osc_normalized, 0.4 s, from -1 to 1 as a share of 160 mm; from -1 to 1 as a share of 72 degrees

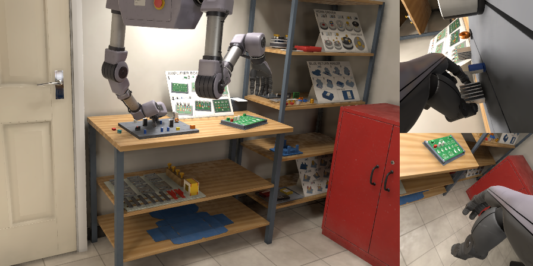R 313 -288 283, -21 -5 -98, 98 0 -21, 60, tips 15 9 125, 24 84 126, 5 84 125, -14 85 122, -36 84 110. L 441 341 44, 42 78 -47, -91 39 -16, 17, tips 15 -24 124, 22 -68 125, 5 -45 63, -12 -43 57, -28 -41 52. Base. Camera -1285 -925 564, 84 47 -27, 51 -86 6

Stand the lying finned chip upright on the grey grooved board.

[0.000, 0.000, 0.000, 0.000, 0.000, 0.000, -0.25, 0.000, 0.000, 0.000, 0.000, 0.000, 0.000, 0.000, 0.000, 0.000, 0.000, 0.000, 0.000, 0.000, 0.000, 0.000, 0.000, 0.000, -0.005, 0.000, 0.000, 0.000, 0.69, -0.006, 0.044, 0.008, 0.006, -0.041, 0.006, 0.000, 0.000, 0.001, 0.000, 0.000, 0.000, 0.000, 0.000, 0.000, 0.000, 0.000, 0.000]
